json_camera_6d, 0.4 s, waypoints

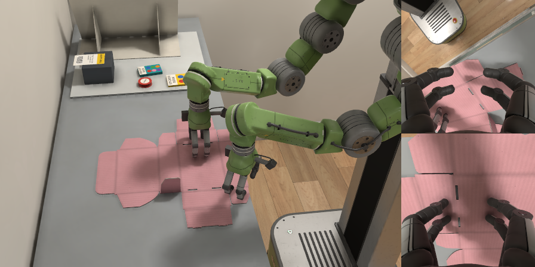R -6 36 1488, -1 78 63, 12 63 -77, 71, tips 18 -43 145, 18 43 145, -18 42 145, -18 -43 145. L 115 142 1305, 4 70 71, -46 65 -61, 48, tips 19 32 130, 18 -32 131, -18 -32 131, -18 32 131. Base. Camera 987, 0 -77 -63
{"right": {"position": [-0.006, 0.036, 1.488], "rotation": [0.993, -0.069, 0.098, 0.119, 0.627, -0.770], "gripper": 0.071, "thumb": [0.018, -0.043, 0.145], "index": [0.018, 0.043, 0.145], "middle": [-0.018, 0.042, 0.145], "ring": [-0.018, -0.043, 0.145]}, "left": {"position": [0.115, 0.142, 1.305], "rotation": [0.889, 0.302, -0.346, -0.457, 0.649, -0.608], "gripper": 0.048, "thumb": [0.019, 0.032, 0.130], "index": [0.018, -0.032, 0.131], "middle": [-0.018, -0.032, 0.131], "ring": [-0.018, 0.032, 0.131]}, "base": [0.000, 0.000, 0.000]}

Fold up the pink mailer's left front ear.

{"right": {"position": [-0.004, 0.042, 1.494], "rotation": [0.993, -0.077, 0.094, 0.122, 0.627, -0.769], "gripper": 0.069, "thumb": [0.018, -0.044, 0.145], "index": [0.018, 0.041, 0.146], "middle": [-0.018, 0.044, 0.144], "ring": [-0.018, -0.036, 0.146]}, "left": {"position": [0.144, 0.190, 1.311], "rotation": [0.850, 0.332, -0.409, -0.524, 0.619, -0.586], "gripper": 0.047, "thumb": [0.019, 0.032, 0.130], "index": [0.018, -0.032, 0.131], "middle": [-0.018, -0.033, 0.131], "ring": [-0.018, 0.032, 0.130]}, "base": [0.000, 0.000, -0.001]}
